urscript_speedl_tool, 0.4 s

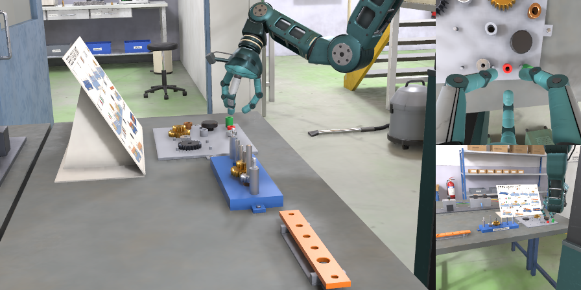R 38 351 1576, -22 97 12, 35 -3 94, 39, tips 0 -28 152, 24 14 152, -24 14 152. Camera 429, -1 28 96, 100 2 0

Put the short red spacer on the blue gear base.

speedl(in_tool([0.004, 0.002, 0.015, 0.00, -0.14, 0.59]), a=5)
rq_move(202)
set_thumb([0.000, 0.013, 0.000])
set_index([-0.007, -0.005, 0.000])
set_middle([0.006, -0.004, 0.001])
